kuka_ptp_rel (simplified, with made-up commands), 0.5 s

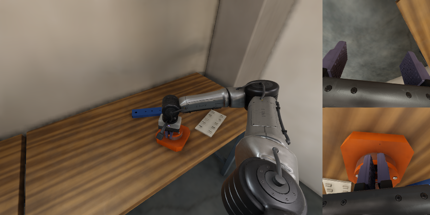R joints 97 108 -112 120 -100 78 -77, 269 -556 944, 0 0 -100, 100 0 0, 8. L joints 101 27 -86 97 101 -98 71, 517 82 1158, 0 0 -100, 0 -100 0, 94. Torso joints 358. Base. Head -75 40. Camera 182 -82 1517, 20 -74 -65, -97 -26 0

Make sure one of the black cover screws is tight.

R: PTP_REL {A1 3.80, A2 -1.05, A3 -2.80, A4 -2.28, A5 0.34, A6 0.73, A7 51.31}
R: GRIP(0.3)
L: PTP_REL {A1 -0.08, A2 0.02, A3 -0.04, A4 0.06, A5 -0.08, A6 0.08, A7 0.02}
SET_torso({t1 1.0})
